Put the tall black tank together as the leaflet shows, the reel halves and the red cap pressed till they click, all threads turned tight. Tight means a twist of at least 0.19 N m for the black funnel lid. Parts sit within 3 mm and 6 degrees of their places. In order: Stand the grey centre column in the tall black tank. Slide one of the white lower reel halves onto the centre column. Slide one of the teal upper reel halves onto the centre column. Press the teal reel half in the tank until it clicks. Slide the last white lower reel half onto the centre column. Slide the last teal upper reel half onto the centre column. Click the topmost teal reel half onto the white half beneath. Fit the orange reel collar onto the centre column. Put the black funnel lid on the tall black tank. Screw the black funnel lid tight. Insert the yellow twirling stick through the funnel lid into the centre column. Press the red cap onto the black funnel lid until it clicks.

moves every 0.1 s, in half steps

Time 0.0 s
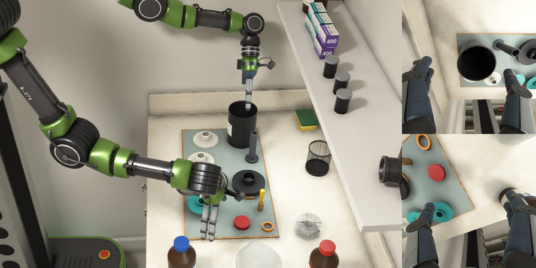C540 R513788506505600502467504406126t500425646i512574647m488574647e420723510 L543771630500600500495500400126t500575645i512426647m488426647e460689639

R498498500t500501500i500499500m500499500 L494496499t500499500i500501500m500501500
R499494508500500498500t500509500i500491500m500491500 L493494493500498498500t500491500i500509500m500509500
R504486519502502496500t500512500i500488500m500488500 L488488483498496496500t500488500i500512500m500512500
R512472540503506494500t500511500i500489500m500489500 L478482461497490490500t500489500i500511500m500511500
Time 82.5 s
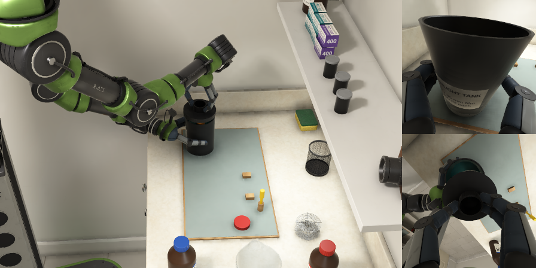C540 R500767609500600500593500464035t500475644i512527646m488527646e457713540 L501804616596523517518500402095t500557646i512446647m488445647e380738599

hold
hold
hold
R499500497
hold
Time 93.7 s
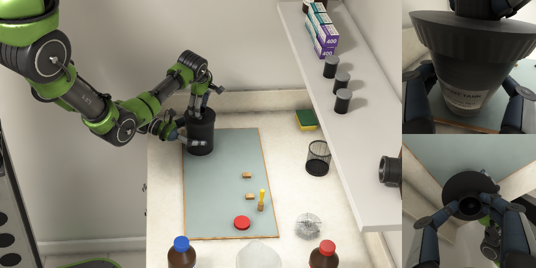C540 R502779616498600499457498410035t500474645i512526646m488526646e442725532 L501804616596523517518500402095t500558646i512446647m488446646e380738599

hold
Rt500513496i500490497m500490497
R496496498t500499500i500499500m500499500
Rt500499500i500501500m500501500
R496498498500494500500t500498500i500503500m500503500
R496498498500456500500t500498500i500504500m500504500
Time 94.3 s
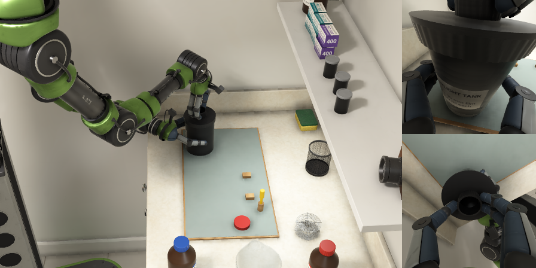C540 R501779616498600499459498409040t500471645i512529646m488528646e442725532 L501804616596523517518500402095t500558646i512446647m488446646e380738599

R497498496500412500500t500498500
R499498497500378500500
R501498498502362501500t500499500
R500496500502358501500
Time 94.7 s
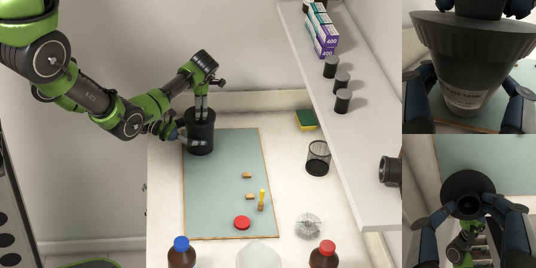C540 R501779615499600496522497403045t500469645i512531646m488531646e448722534 L501804616596523517518500402095t500558646i512446647m488446646e381738599

R500496500504356502500
R497496501504356502500
R497496501504362502500
R496496500501400503500t500499500
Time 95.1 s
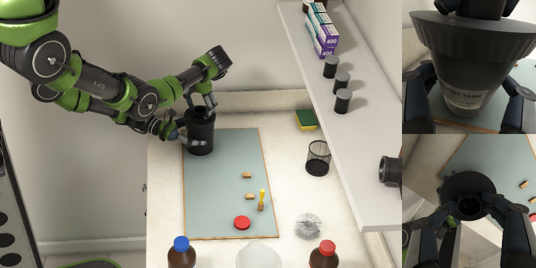C540 R501779616502600498585497447045t500469645i512531646m488531646e457712543 L501804616596523517518500402095t500558646i512446647m488446646e380738599

R496496498501444503500
R496496498
Ri500501500m500501500
Rt500499500
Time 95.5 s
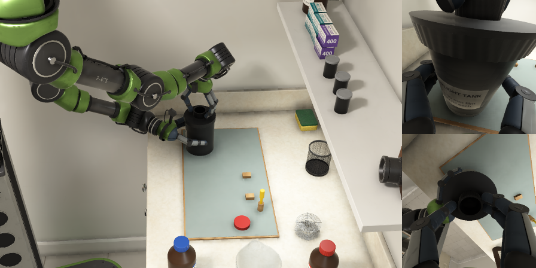C540 R501779616501600498592499461046t500468645i512531646m488531646e460706546 L501804616596523517518500402095t500558646i512446647m488446646e380738599

hold
Rt500504500i500495500m500496500
R499500497i500495500
Rm500496500
Rt500504500i500501500m500496500
Rt500504500i500501500m500501500
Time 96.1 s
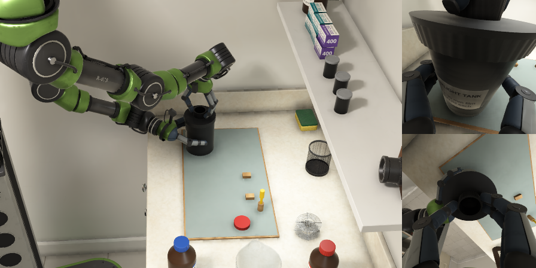C540 R501779616501600498592498461039t500472645i512529646m488528646e460706547 L501804616596523517518500402095t500558646i512446647m488446646e380738599

Rt500504499i500496499m500497499
R499500497501522498500t500514496i500488497m500488497
R499500497501560498500t500523491i500480494m500480494
R499500497500596500500t500524490i500480494m500479494
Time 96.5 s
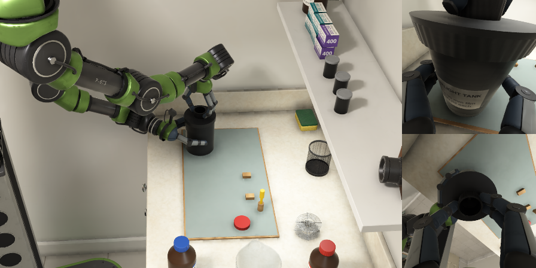C540 R501779616501600498584498445035t500474644i512527646m488527646e459709545 L501804616596522517518500402095t500558646i512446647m488446646e380738599

R499498497500616500500t500522492i500482495m500481495
R500498496500624500500t500524491i500480494m500479494
R499498497502628501500
R499498497503628499500
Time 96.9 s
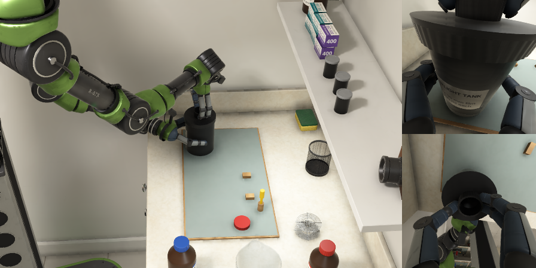C540 R501780616499600497530497405035t500474644i512526646m488527646e451719537 L501804616596522517518500402095t500558646i512446647m488446646e380738599

R497498496503628499500
R499498497503618499500
R498498499503600499500
R498498499501572498500
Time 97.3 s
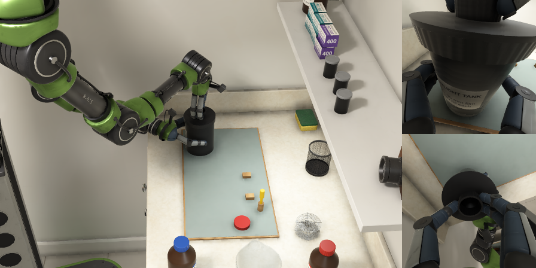C540 R501780616497600498468498405035t500474644i512526646m488527646e444724532 L501804616596522517517500401095t500558646i512446647m488446647e380738599

R498498499501542498500
hold
hold
hold
hold
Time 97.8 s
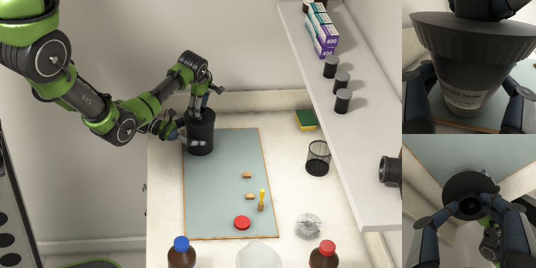C540 R501780616498600499458498409035t500474644i512526646m488527646e442725532 L501804616596522516516500401095t500558645i512446647m488446647e381738599

R498498499t500518494i500485496m500484495 Lt500478500i500518500m500519500
Rt500506498i500495499m500494499 L498498499t500492501i500506501m500506501
Rt500499500i500501500m500501500 Lt500501500i500499500m500499500
R498496499t500498500i500502500m500502500 L496498498t500502500i500498500m500498500
R498482499t500497500i500503500m500503500 L482494496t500503501i500497500m500497500
R500466496 L462490491t500503500i500496500m500496500
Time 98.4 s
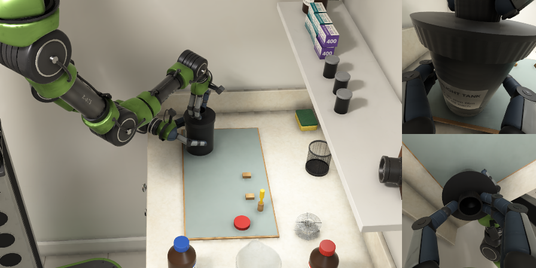C540 R502779616498600499457498410041t500471644i512529646m488530646e442725532 L501804616596523517517500401101t500561645i512444647m488443647e380738599

R505448485501500498500i500502500m500502500 L432482485t500511500i500487500m500487500
R515438469500496496500m500501500 L407478481t500513500i500483500m500484500
R531440439501490489500t500499500 L394472476499500502500
R547448414502486486500t500498501 L394470472497502505500
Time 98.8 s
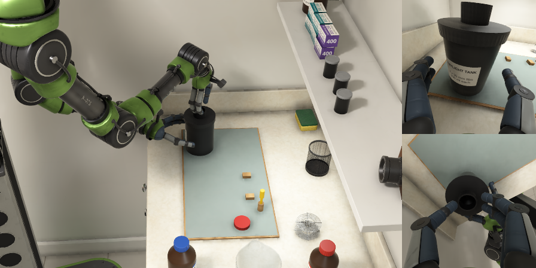C540 R504770612500600499458499409044t500470644i512531646m488531646e442726530 L488801613596523517518500402126t500574645i512427647m488427647e367738593

R560470391502482481500t500498501 L411470463495504515500
R567494381503480479500t500498501i500501501 L431470454490506526500
R569516378501480478500m500501500 L448468447486508535500i500501500
R568532379503480479500 L453466445484510543500
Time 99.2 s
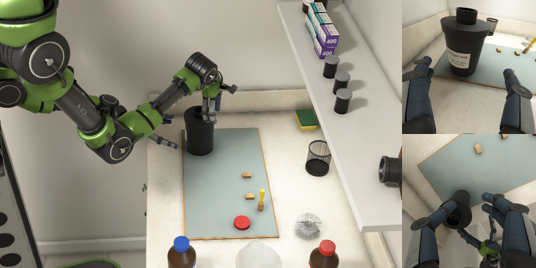C540 R514768594511599502468505405047t500468645i512532647m488531646e441731519 L475796607593536513515497401126t500575645i512426647m488426647e352734587

R567542381503480479500 L457466442483510545500
R566548383503480479500 L456466444482510547500
R566548383501480478500 L456468444482510547500
R564550384501480478500 L456470444482510547500
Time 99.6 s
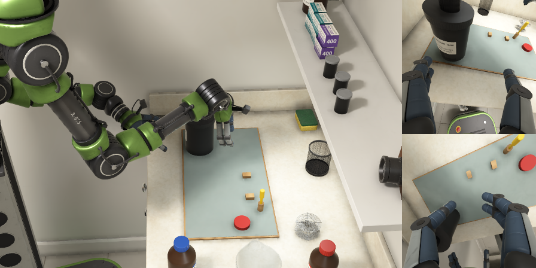C540 R526775575522597505480510402047t500467645i512532647m488532646e438734509 L468791597581559503510491401126t500575645i512426647m488426647e344731586

R566550383502482477500 L462472449485508541500
R566550383504482478500 L468478456486508535500
R566550383503482479500 L479484470491506524500
R563550386503482479500 L486490482493504514500
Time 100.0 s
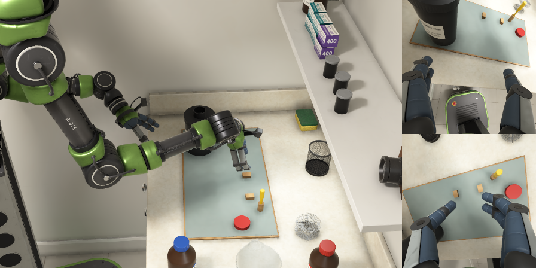C540 R537783557532594510492513401047t500467645i512532647m488532646e437735503 L462788590567574494508485402126t500575645i512426647m488426647e342731589

R556542400502484481500
R546534418501486483500 L495496496498500504500
R531522444501490489500
R518514466499494493500
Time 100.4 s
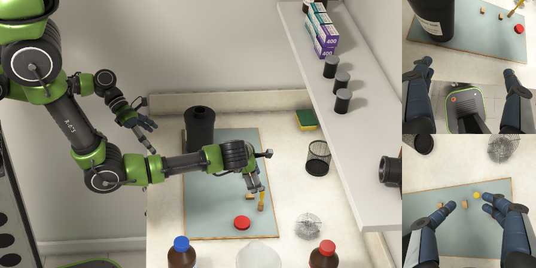C540 R546790542540591514502515401047t500467645i512532647m488532646e439735499 L462787588564576493508484402126t500575645i512426647m488426647e342731589

R508506484
hold
hold
R499498497
hold
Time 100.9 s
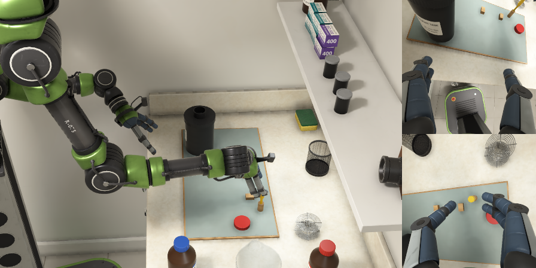C540 R547791540541590514503514401047t500467645i512532647m488532646e440734499 L462787589564577493509484402126t500575645i512426647m488426647e342731589

hold
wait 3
R497498501
R498498504 L497500501
hold
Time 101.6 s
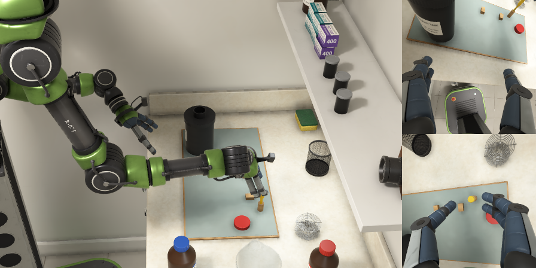C540 R547791540541590514503514401047t500467645i512532647m488532646e440734499 L462787589564577493509484402126t500575645i512426647m488426647e342731589

hold
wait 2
R498500499498500504500t500505500i500494500m500492500
R500500500498500510500m500490500
R504504502492500521500t500505500i500494500m500495500
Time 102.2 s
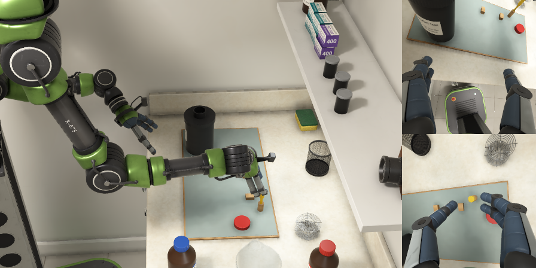C540 R547791540540591514503514401042t500469646i512529647m488529646e441734499 L462787589564577493509484402126t500575645i512426647m488426647e342731589

R507506503490500531500t500505500i500494500m500495500
R509510504487500538500t500505500
R510510502487500542500t500503499i500497499
R510512502487500542500t500511497i500491498m500491498
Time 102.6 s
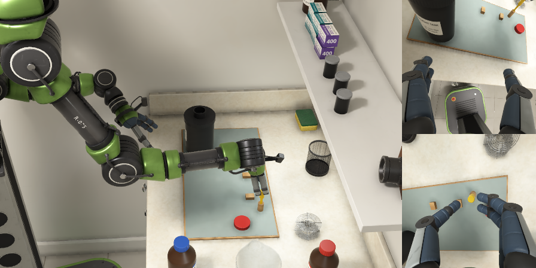C540 R548793541522597508501508400029t500476645i512523647m488522646e452729502 L462787589564577493509484402126t500575645i512426647m488426647e342731589

R508512502486500540500t500504499i500496499m500497499
R506516501487500532500t500510497i500492498m500493498
R502516501492500523500t500496502i500503501m500504501
R500516500i500504501
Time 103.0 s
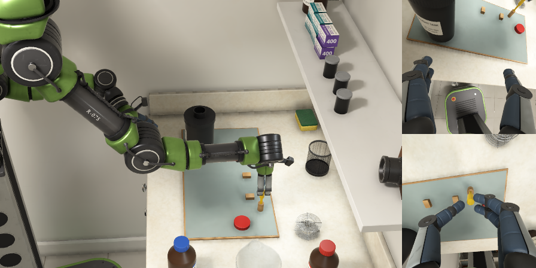C540 R550796541502600501500501400015t500484643i512516645m488517645e465722505 L462787589564577493509484402126t500575645i512426647m488426647e342731589

R498514499
hold
R498504499
hold
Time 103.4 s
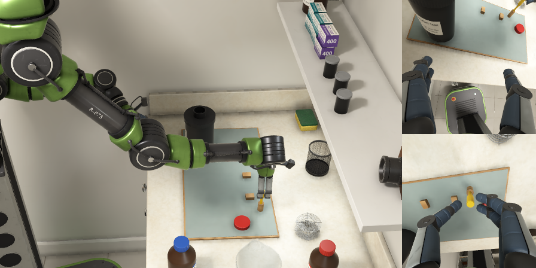C540 R550798541500600500500500400026t500478646i512521646m488521646e468720505 L462787589564577493509484402126t500575645i512426647m488426647e342731589

hold
hold
Rt500505500i500496500m500497500
Rm500496500
R498498499t500505500i500495500m500496500
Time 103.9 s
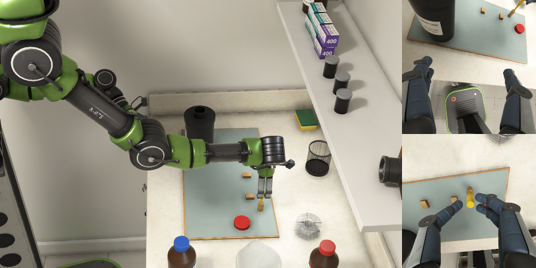C540 R550798541500600500500500400021t500481646i512519646m488519646e468720505 L462787589564577493509484402126t500575645i512426647m488426647e342731589

Rt500505500i500495500m500496500
Rt500505500i500495500m500496500
Rt500505500i500495500m500496500
Rt500505500i500495500m500496500
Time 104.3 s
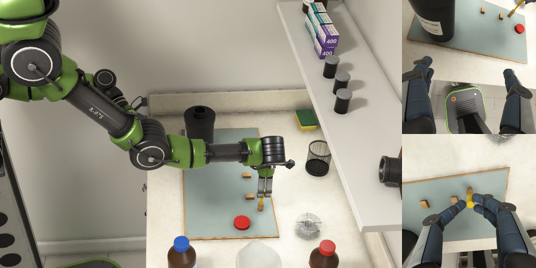C540 R550798541500600500500500400010t500487646i512513646m488515646e468720505 L462787589564577493509484402126t500575645i512426647m488426647e342731589

Rt500505500i500495500m500496500
Rt500501500i500499500m500496500
Rt500502499i500499499m500499500
Rt500505497i500496498m500498498
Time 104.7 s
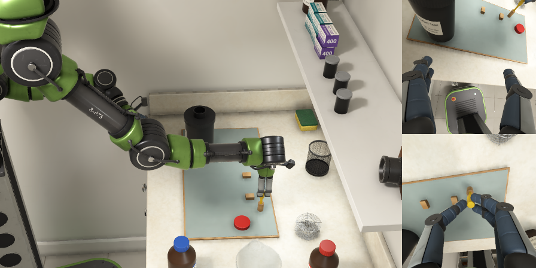C540 R550798541500600500500500400007t500488646i512512647m488513647e468720505 L462787589564577493509484402126t500575645i512426647m488426647e342731589

R498498499t500508496i500494498m500496498
R498484499t500506498i500495499
R497464501m500496499
R496436503
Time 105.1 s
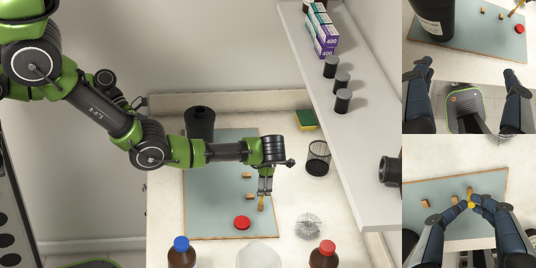C540 R550796541500600500500500400005t500490645i512511647m488513646e467721505 L462787589564577493509484402126t500575645i512426647m488426647e342731589

R492416507i500496498
R481412526
R465420550t500506498i500495498
R449428575t500507497m500495498
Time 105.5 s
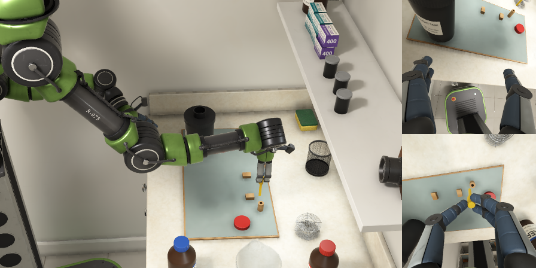C540 R547783545500600500500500400005t500490645i512511647m488513646e463723506 L462787589564577493509484402126t500575645i512426647m488426647e342731589

R439430593i500494498m500494498
R432430603
R428428605
R428430605
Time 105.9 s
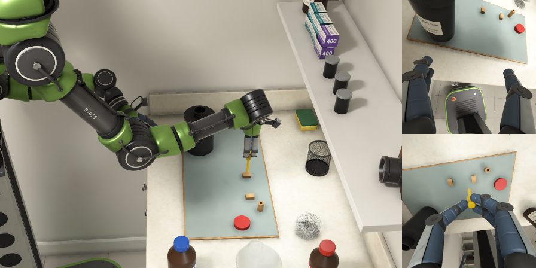C540 R539773558500600500500500400004t500490645i512511647m488513646e457726511 L462787589564577493509484402126t500575645i512426647m488426647e342731589

R429430604
R431430604
R429430604
R428430605
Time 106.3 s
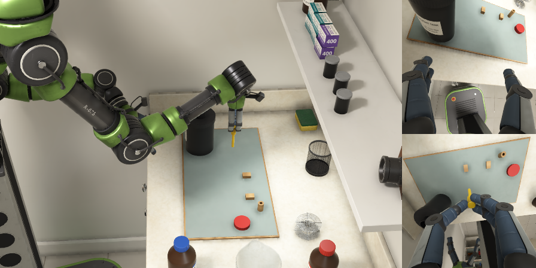C540 R526760578500600500500500400004t500490645i512511647m488513646e454726517 L462787589564577493509484402126t500575645i512426647m488426647e342731589

R428432605
R426438609
R426448611
R425470613
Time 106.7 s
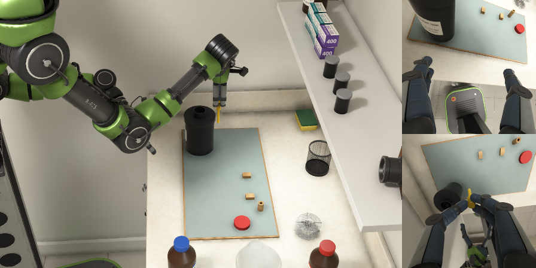C540 R515750595500600500500500400004t500490645i512511647m488513646e452724526 L462787589564577493509484402126t500575645i512426647m488426647e342731589

R426492611
R435512595
R446520576
R463520551
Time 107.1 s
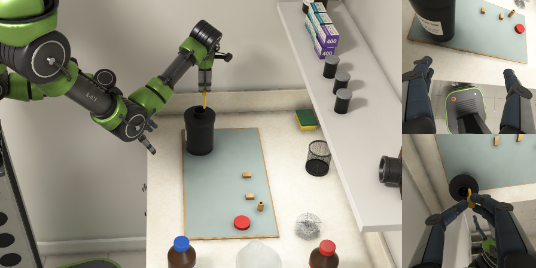C540 R504751612500600500500500400004t500490645i512511647m488513646e449722533 L461787589564577493509484402126t500575645i512426647m488426647e342731589

R477514529
R489506515
hold
R498502499
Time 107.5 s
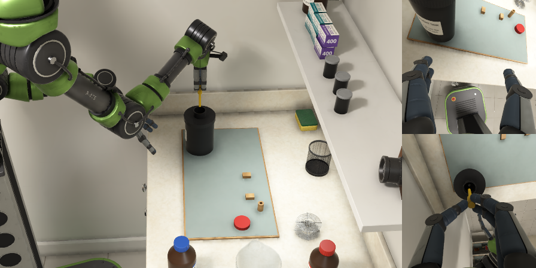C540 R501753616500600500500500400004t500490645i512511647m488513646e448721535 L462787589564577493509484402126t500575645i512426647m488426647e342731589

hold
hold
R497500496
hold
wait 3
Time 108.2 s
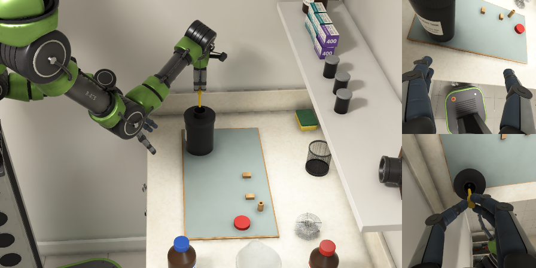C540 R501753616500600500500500400004t500490645i512511647m488513646e448721535 L462787589564577493509484402126t500575645i512426647m488426647e342731589

hold
R500500496
hold
hold
R497498496
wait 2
R498504499496500498500
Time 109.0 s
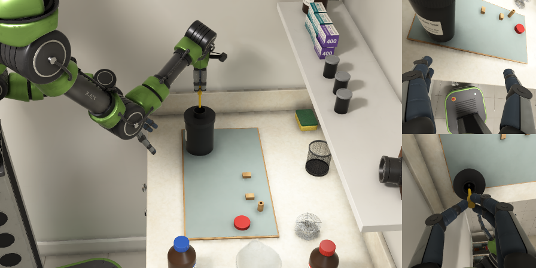C540 R501753616500600500500500400004t500490645i512511647m488513646e448722535 L462787589564577493509484402126t500575645i512426647m488426647e342731589

R499510502493500497500
R500526504493500497500
R500540504493500497500
R499554502
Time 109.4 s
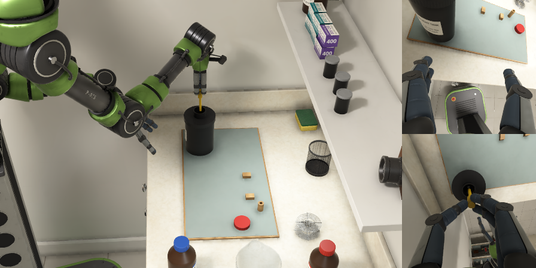C540 R502758617502600496500496400004t500490645i512511647m488513646e448721536 L462787589564577493509484402126t500575645i512426647m488426647e342731589

R498562499
R497566496
R497564496
R499556497
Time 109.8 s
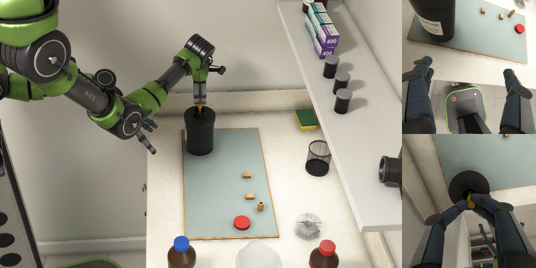C540 R501767617502600495500495400004t500490645i512511647m488513646e447722535 L462787589564577493509484402126t500575645i512426647m488426647e342731589

R499546497
R499530497t500505498i500494497m500493497
hold
hold
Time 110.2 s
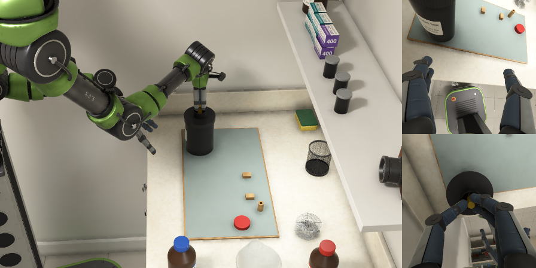C540 R502774617502600495500495400004t500490645i512510646m488512646e446722534 L462787589564577493509484402126t500575645i512426647m488426647e342731589

hold
Rt500505498i500496498m500495498
Rt500504499i500497499m500496499
Rt500502499i500498499m500498499
R498498499t500501500i500499500m500499500
Rt500499500i500501500m500501500
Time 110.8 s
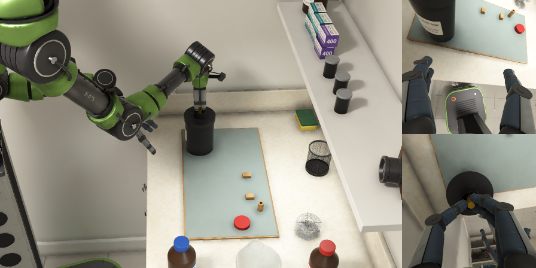C540 R502774617502600495500495400005t500489646i512510646m488513646e446722534 L462787589564577493509484402126t500575645i512426647m488426647e342731589

Rt500497500i500503500m500503500
R499488497t500496500i500504500m500504500
R499474497t500493500i500506500m500506500
R502460487501500498500
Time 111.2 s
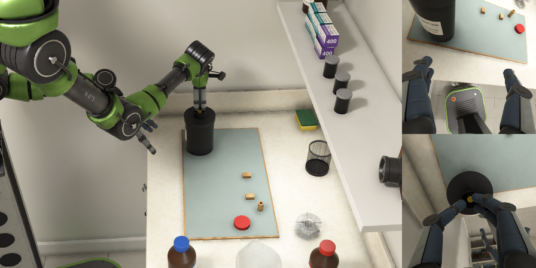C540 R502772617502600495500495400013t500485646i512514646m488517646e446722535 L462787589564577493509484402126t500575645i512426647m488426647e342731589

R507454472502500496500m500501500
R516462443503500495500
R527474411504498491500i500501500
R534496386505498489500
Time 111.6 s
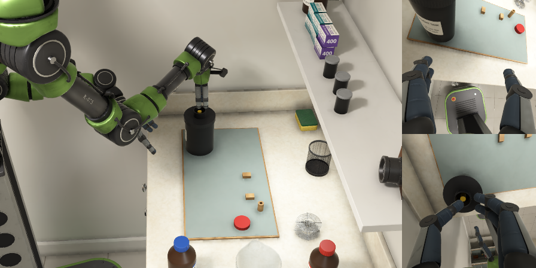C540 R504766610505600497500497400019t500481646i512517646m488518646e445725530 L462787589564576493509484402126t500575645i512426647m488426647e342731589

R537516369504500486500
R538536368505500485500
R537552369505500485500
R537562374505500485500
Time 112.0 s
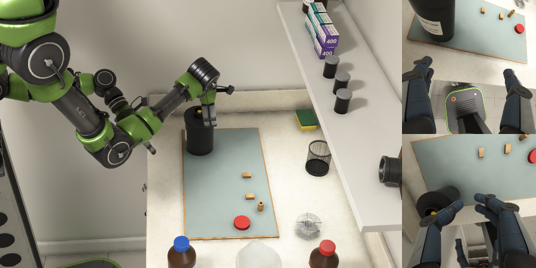C540 R511771589513599500500500400019t500481646i512518646m488518646e439732516 L462787589564577493509484402126t500575645i512426647m488426647e342731589

R537568376505500485500
R536572378505500485500
R536572378505500485500
R536572378505500485500
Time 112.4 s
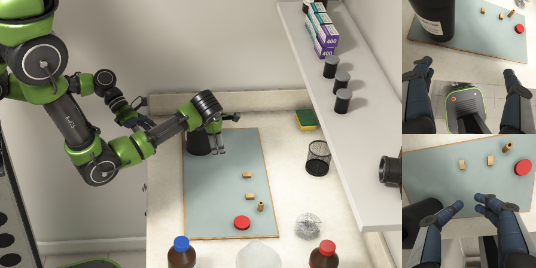C540 R517781572520598503500503400019t500481646i512518646m488518646e432736505 L462787589564577493509484402126t500575645i512426647m488426647e342731589

R536572378505500485500
R536574378505500485500
R536574378505500485500
R538572378505500485500
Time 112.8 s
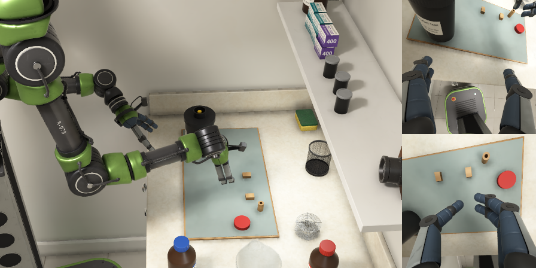C540 R524794549529596507501507400019t500481646i512518646m488518646e427737498 L462787589564577493509484402126t500575645i512426647m488426647e342731589

R536572378505500485500
R533566387505500485500
R528556403504500486500
R522542426502500490500
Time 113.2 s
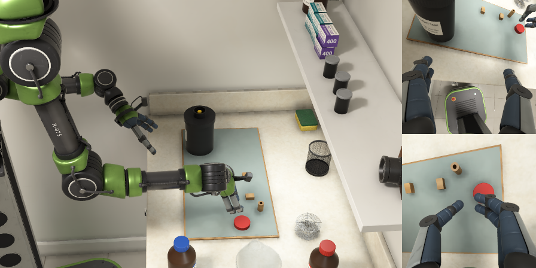C540 R530805531536593510502510400019t500481646i512518646m488518646e426737495 L462787589564577493509484402126t500575645i512426647m488426647e342731589

R513526453501500494500
R506512474
R501504489
hold
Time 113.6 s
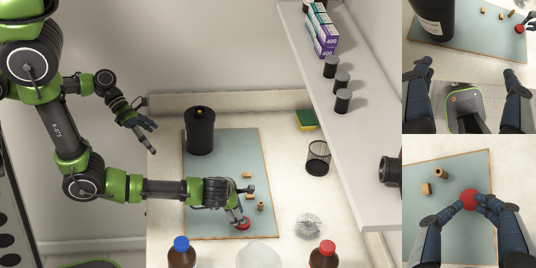C540 R532809525539592510502510401019t500481646i512518646m488518646e427737495 L462787589564577493509484402126t500575645i512426647m488426647e342731589

R499500497
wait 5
R497498501
R496498503
hold
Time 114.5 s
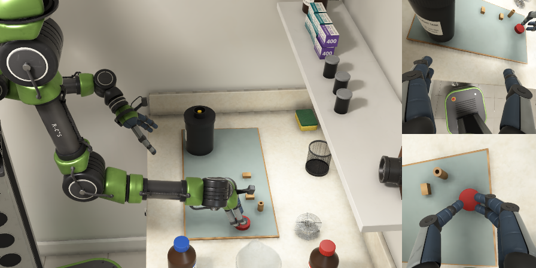C540 R532809525539592510502510401019t500481646i512518646m488518646e428737495 L462787589564577493509484402126t500575645i512426647m488426647e342731589

hold
hold
R500500500498500504500t500496499i500504500m500504500
R500500500498500508500t500487499i500513500m500513500
R504504502495500520500t500480500i500520500m500520500
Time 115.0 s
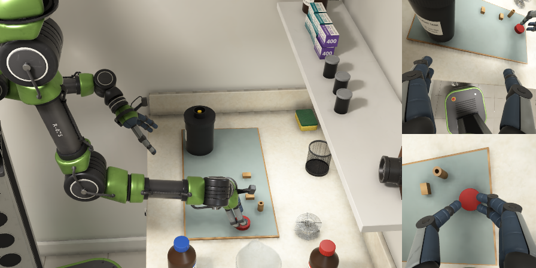C540 R532809525536593509502509400034t500474645i512525647m488525646e428737495 L462787589564577493509484402126t500575645i512426647m488426647e342731589

R505506504493500530500i500516500
R506508505492500536500m500510500
R506510505490500540500
R507512503490500540500
